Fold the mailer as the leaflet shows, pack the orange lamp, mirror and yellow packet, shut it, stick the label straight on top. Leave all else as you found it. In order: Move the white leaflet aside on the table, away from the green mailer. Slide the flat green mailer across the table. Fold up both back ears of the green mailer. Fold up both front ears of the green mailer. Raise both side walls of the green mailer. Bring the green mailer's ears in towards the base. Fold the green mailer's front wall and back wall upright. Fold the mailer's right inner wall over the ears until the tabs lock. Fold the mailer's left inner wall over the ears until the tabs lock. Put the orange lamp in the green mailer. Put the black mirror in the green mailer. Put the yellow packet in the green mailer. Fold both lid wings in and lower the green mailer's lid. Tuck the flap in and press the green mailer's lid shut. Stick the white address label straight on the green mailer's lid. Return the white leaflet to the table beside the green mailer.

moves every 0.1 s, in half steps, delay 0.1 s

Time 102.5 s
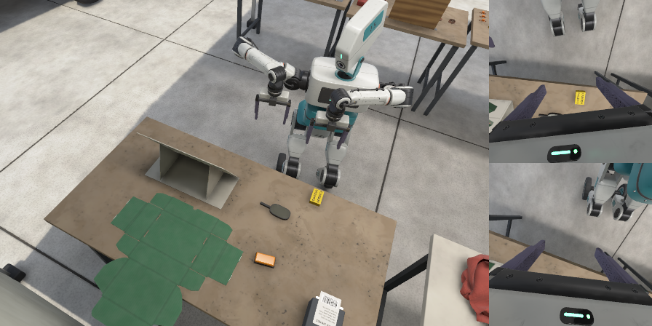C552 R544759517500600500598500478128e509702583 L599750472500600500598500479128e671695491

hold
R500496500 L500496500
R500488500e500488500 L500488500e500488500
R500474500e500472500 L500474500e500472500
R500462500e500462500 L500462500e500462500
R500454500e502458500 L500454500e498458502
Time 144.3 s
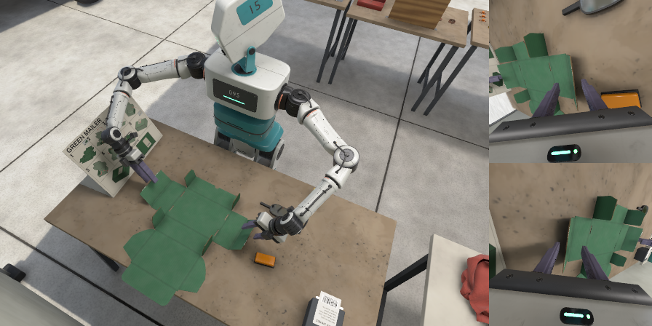C552 R408788444549583473572444459056e382714536 L515788384452584527573555459056e599705415

R515522492500500502460 L487522507498500500460
R506508497500500502460 L496506504500500500471
R500500500500500500462 L498500500
hold
R500500500
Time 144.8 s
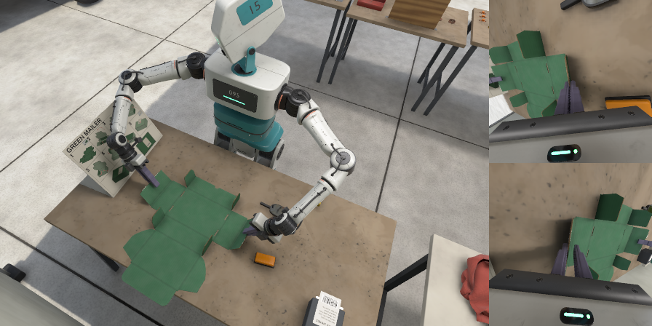C552 R411792442548583473573445459016e383717533 L513792385452584526573554459002e597707415

hold
hold
hold
hold
R510492497512498519500 L493492507490500481500
R517480492522498538500 L485480510480500462500
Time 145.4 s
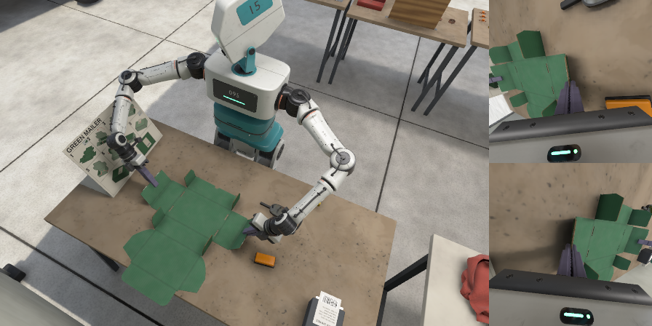C552 R411792442547584474573447458002e383715532 L512792385454585525574553459002e596705414

R523468488527498548500 L477468512475502452500
R527462485529498547500 L473462515475502450500
R530452481524500542500 L468452517477500456500
R536446480515500533500 L462446520483500470500
R544446477508498515500 L456446525490500485500e439458496
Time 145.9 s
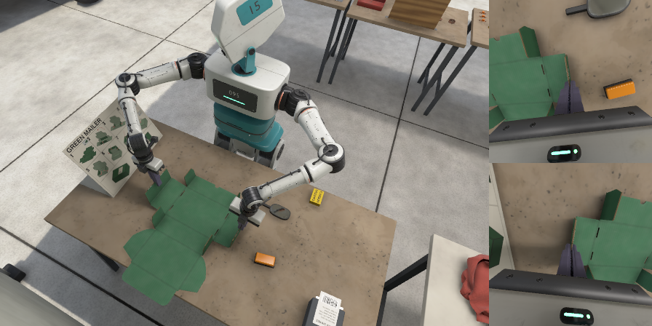C552 R416783439507600497587492451002e387705512 L507783388494600503587507452002e579692409

R548450475 L454450527e460468500
R551458471 L449460529e468478501
R555470470 L445470532
R557482468e526486463 L441482532
R551492473498500496540e523492470 L447494528504500504540
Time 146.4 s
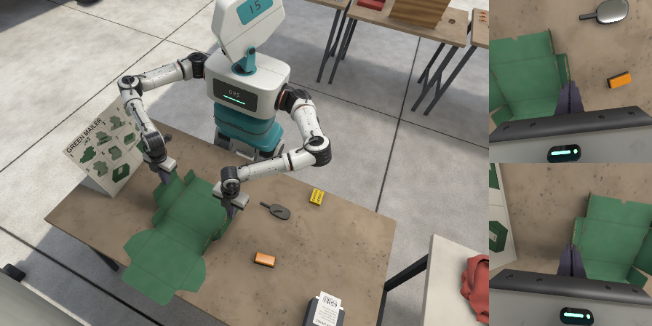C552 R428771433499600500587501451002e394699499 L496771395502600498587497451002e566684409

R519496490497500492540 L479500510507500507540
R483496510495500490540 L517500490507500511540
R462490520493500487540 L538494478510500515540
R456478525492500485540 L544480477510500515539
R462450520495500488528 L536448480
